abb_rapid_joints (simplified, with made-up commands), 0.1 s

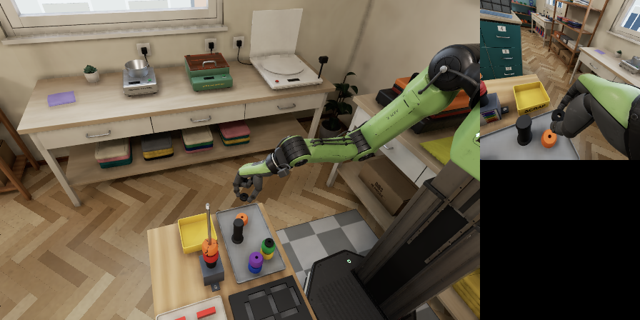R joints 4 20 108 -74 61, 529 -298 148, 27 21 -94, 65 -76 2, 13, tips 16 27 124, 15 66 125, 6 44 66, -10 42 59. Torso joints 816. Base. Camera 772 172 815, -31 -65 -69, -92 38 5
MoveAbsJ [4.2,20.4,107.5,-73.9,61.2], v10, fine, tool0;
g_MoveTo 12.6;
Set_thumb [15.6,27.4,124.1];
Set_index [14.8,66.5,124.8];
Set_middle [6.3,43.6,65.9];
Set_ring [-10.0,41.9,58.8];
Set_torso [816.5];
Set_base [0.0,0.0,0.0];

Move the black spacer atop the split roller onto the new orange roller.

MoveAbsJ [2.6,19.7,102.6,-66.9,60.2], v300, fine, tool0;
g_MoveTo 0.0;
Set_thumb [15.2,31.9,123.1];
Set_index [15.3,61.9,123.9];
Set_middle [6.3,44.2,65.8];
Set_ring [-10.0,41.9,58.4];
